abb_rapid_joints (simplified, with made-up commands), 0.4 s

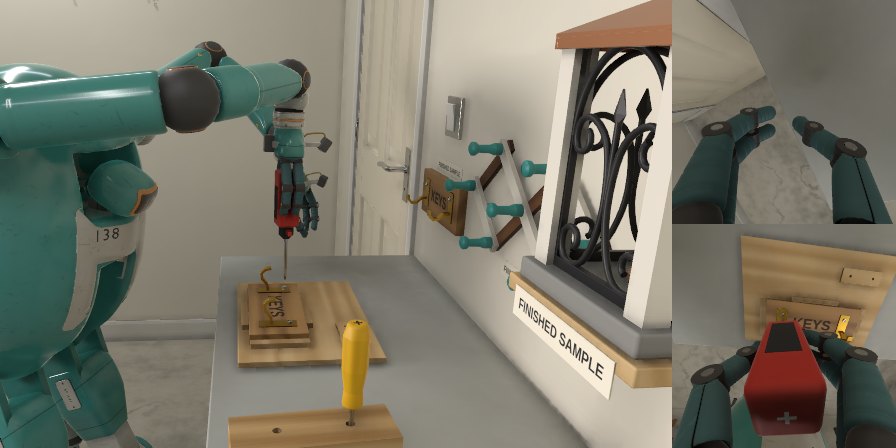R joints 113 5 -69 66 -84 96 -37, 382 186 207, 0 -2 -100, 54 -84 2, 36, tips 0 -26 145, 12 26 146, -12 26 147. L joints 57 115 -73 128 -106 52 -56, 328 496 78, 21 19 -96, -8 -97 -21, 18, tips 0 18 146, 12 -17 146, -12 -17 147. Torso joints 472. Base. Camera 758 -889 471, -24 94 -25, 96 26 4
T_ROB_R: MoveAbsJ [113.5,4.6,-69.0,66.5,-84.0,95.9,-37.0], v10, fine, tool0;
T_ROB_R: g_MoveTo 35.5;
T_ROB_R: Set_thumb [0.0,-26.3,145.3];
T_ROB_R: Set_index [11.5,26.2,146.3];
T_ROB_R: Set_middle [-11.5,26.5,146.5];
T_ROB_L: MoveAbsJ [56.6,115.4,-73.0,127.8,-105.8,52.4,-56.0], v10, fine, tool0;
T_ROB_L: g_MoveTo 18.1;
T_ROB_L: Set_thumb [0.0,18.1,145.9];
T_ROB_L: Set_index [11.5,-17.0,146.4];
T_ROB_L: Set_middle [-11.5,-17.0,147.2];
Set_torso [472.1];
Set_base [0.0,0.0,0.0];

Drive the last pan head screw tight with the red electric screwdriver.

T_ROB_R: MoveAbsJ [113.1,4.3,-69.4,66.5,-84.3,95.5,-36.9], v20, fine, tool0;
T_ROB_R: g_MoveTo 20.6;
T_ROB_R: Set_thumb [0.0,4.0,133.0];
T_ROB_R: Set_index [11.5,1.3,137.4];
T_ROB_R: Set_middle [-11.5,0.6,137.5];
T_ROB_L: MoveAbsJ [56.6,115.4,-73.0,127.8,-105.9,52.4,-56.0], v10, fine, tool0;
T_ROB_L: g_MoveTo 17.7;
T_ROB_L: Set_thumb [0.0,18.2,145.9];
T_ROB_L: Set_index [11.5,-17.1,146.4];
T_ROB_L: Set_middle [-11.5,-17.1,147.1];
Set_base [-0.2,0.1,0.0];
